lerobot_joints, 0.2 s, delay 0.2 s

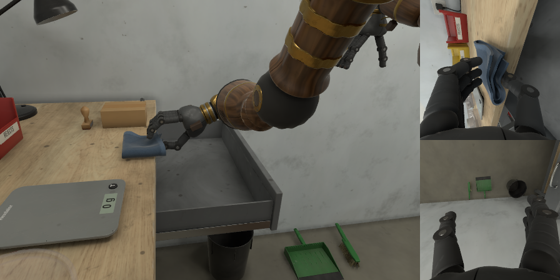R joints 53 0 61 0 -114 -90, 698 -237 454, 0 0 -100, 0 100 0, 126, tips 0 -75 145, 23 74 147, 0 74 147, -23 74 147. L joints 29 -1 48 -66 -87 102, 593 442 270, -2 91 -41, 1 -41 -91, 29, tips 0 24 145, 23 -23 147, 0 -23 147, -23 -22 147. Torso joints 916. Camera -113 424 585, 89 -17 -42, -18 -98 2
{"right_j1.pos": 52.7, "right_j2.pos": 0.0, "right_j3.pos": 61.5, "right_j4.pos": 0.0, "right_j5.pos": -114.2, "right_j6.pos": -90.0, "right_grip.pos": 100, "right_thumb_x.pos": 0.0, "right_thumb_y.pos": -75.3, "right_thumb_z.pos": 145.1, "right_index_x.pos": 23.0, "right_index_y.pos": 73.6, "right_index_z.pos": 146.7, "right_middle_x.pos": 0.0, "right_middle_y.pos": 73.6, "right_middle_z.pos": 146.7, "right_ring_x.pos": -23.0, "right_ring_y.pos": 73.6, "right_ring_z.pos": 146.7, "left_j1.pos": 29.2, "left_j2.pos": -0.6, "left_j3.pos": 48.2, "left_j4.pos": -66.4, "left_j5.pos": -86.5, "left_j6.pos": 102.0, "left_grip.pos": 23, "left_thumb_x.pos": 0.0, "left_thumb_y.pos": 24.1, "left_thumb_z.pos": 145.5, "left_index_x.pos": 23.0, "left_index_y.pos": -22.6, "left_index_z.pos": 146.9, "left_middle_x.pos": 0.0, "left_middle_y.pos": -22.8, "left_middle_z.pos": 146.6, "left_ring_x.pos": -23.0, "left_ring_y.pos": -21.9, "left_ring_z.pos": 147.2, "t1.pos": 916.4}

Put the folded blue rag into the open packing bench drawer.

{"right_j1.pos": 52.6, "right_j2.pos": 0.0, "right_j3.pos": 61.7, "right_j4.pos": -0.1, "right_j5.pos": -114.3, "right_j6.pos": -90.0, "right_grip.pos": 100, "right_thumb_x.pos": 0.0, "right_thumb_y.pos": -75.3, "right_thumb_z.pos": 145.1, "right_index_x.pos": 23.0, "right_index_y.pos": 73.6, "right_index_z.pos": 146.8, "right_middle_x.pos": 0.0, "right_middle_y.pos": 73.6, "right_middle_z.pos": 146.8, "right_ring_x.pos": -23.0, "right_ring_y.pos": 73.6, "right_ring_z.pos": 146.8, "left_j1.pos": 29.2, "left_j2.pos": -0.6, "left_j3.pos": 48.2, "left_j4.pos": -66.5, "left_j5.pos": -86.6, "left_j6.pos": 102.0, "left_grip.pos": 11, "left_thumb_x.pos": 0.0, "left_thumb_y.pos": 15.2, "left_thumb_z.pos": 144.7, "left_index_x.pos": 23.0, "left_index_y.pos": -13.3, "left_index_z.pos": 146.9, "left_middle_x.pos": 0.0, "left_middle_y.pos": -15.1, "left_middle_z.pos": 146.6, "left_ring_x.pos": -23.0, "left_ring_y.pos": -12.6, "left_ring_z.pos": 146.6, "t1.pos": 916.4}
